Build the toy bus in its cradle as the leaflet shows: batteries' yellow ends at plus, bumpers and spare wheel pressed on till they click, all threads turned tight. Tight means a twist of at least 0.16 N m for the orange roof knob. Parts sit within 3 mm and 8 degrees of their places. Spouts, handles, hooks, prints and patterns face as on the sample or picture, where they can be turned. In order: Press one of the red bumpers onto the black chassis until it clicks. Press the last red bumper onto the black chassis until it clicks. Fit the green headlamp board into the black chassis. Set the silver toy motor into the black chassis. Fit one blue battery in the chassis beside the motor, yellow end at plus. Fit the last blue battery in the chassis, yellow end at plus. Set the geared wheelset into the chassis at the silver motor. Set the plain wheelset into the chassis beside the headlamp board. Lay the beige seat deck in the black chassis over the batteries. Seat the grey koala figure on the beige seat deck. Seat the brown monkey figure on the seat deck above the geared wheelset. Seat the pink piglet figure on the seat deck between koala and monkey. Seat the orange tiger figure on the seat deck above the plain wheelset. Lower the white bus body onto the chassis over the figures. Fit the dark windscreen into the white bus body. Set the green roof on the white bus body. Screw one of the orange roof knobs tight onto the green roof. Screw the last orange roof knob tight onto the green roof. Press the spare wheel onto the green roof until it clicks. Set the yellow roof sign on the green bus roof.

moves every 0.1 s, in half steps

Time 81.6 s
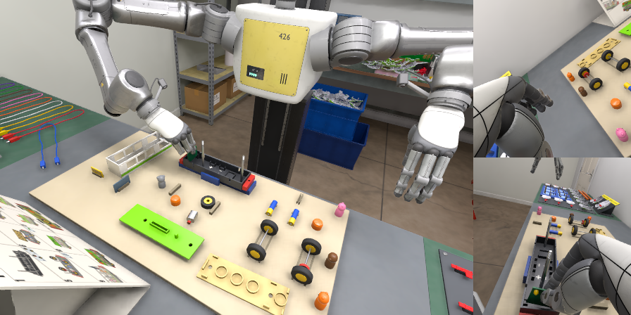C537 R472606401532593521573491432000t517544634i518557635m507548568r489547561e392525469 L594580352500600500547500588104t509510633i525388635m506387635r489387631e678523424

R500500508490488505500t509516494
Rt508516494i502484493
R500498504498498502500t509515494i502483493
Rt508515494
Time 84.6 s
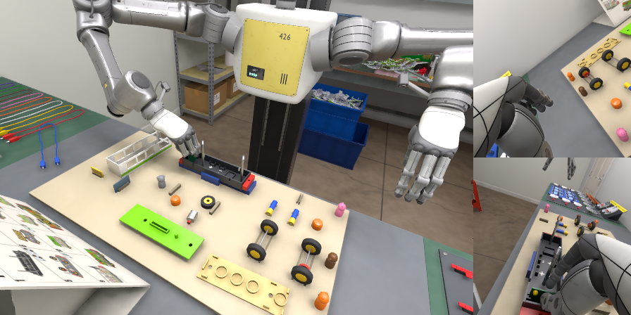C537 R473609402526595516577490437000t517540632i518565635m507546577r489545568e392526469 L594580352500600500547500588104t509510633i525388635m506387635r489387631e678523424

Rt498490503m500500502
Rt498489503m500500502r500499502
R496498504t498488503
R496490504
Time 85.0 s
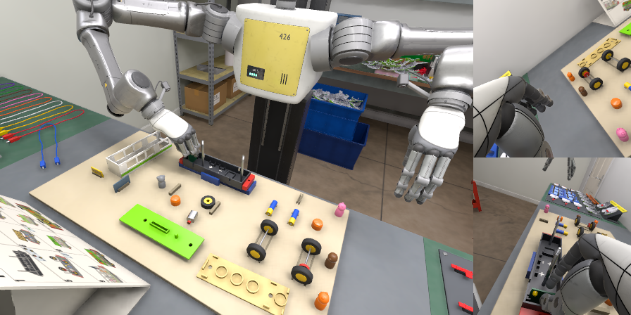C537 R473608402526595516577490437001t517538633i517565635m507547580r489543571e392525469 L594580352500600500547500588104t509510633i525388635m506387635r489387631e678523423

R496482504t498487503
R498476504
R500474502t501504499
R500484502t501508498
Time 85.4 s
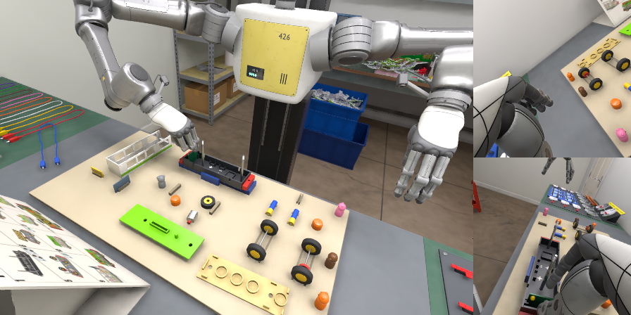C537 R472604403526595516577490437010t515530635i517565635m507547580r489543571e392522470 L594580352500600500547500588104t509510633i525388635m506387635r489387631e678523423

Rt501508498
hold
Rt500502500
R500494502t500497500i499504500
R500476502t499494500i499507500
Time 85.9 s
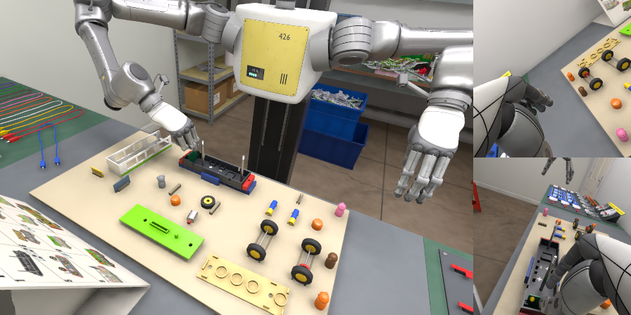C537 R472603403526595516577490437005t516535634i517566635m507547580r489543571e392522470 L594580352500600500547500588104t509510633i525388635m506387635r489387631e678523424

R500454502t499493500i499507500
R500430498
R501416484502496500500
R507438451506488500500
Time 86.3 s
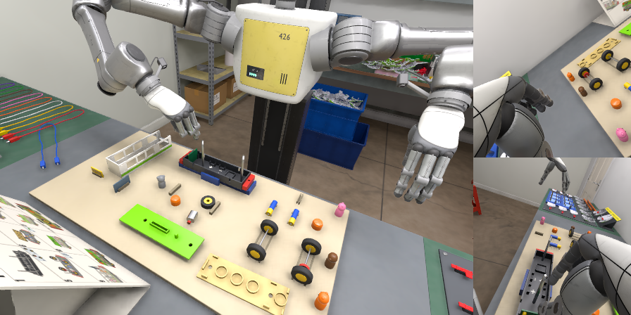C537 R472592402526595516577490437015t515528634i516572635m507547580r489543571e394513472 L594580352500600500547500588104t509510633i525388635m506387635r489387631e678523424

R513474419510480499500
R514512401512478497500
R514540401512478499500
R514554405510478499500
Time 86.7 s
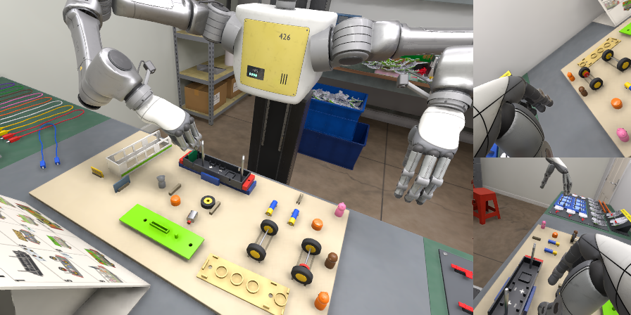C537 R475589384524593528585493449015t515528634i516573635m507547580r489543571e403518449 L594580352500600500547500588104t509510633i525388635m506387635r489387631e678523423

R516556407510478501500
R516556405510478501500
R514556407508478502500
R513554415506480504500
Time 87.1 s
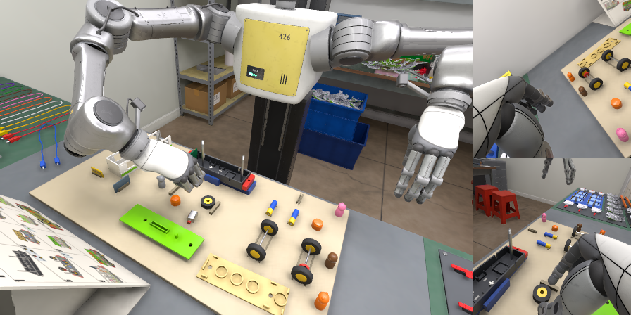C537 R478602361518590541594497465015t515528634i516573635m507547580r489543571e423534425 L594580352500600500547500588104t509510633i525388635m506387635r489387631e678523424

R512550429506482504500
R509540455504488504500e607570447
R505536482e566548472
R500520496498498502500
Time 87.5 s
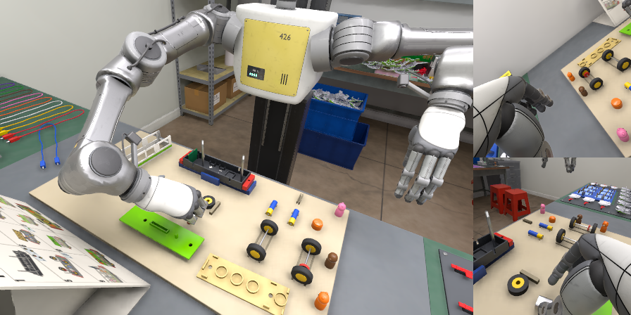C537 R480611350513588546597500474015t515528634i516573635m507547580r489543571e443548413 L594580352500600500547500588104t509510633i525388635m506387635r489387631e678523424

R496508504
hold
hold
R500512502
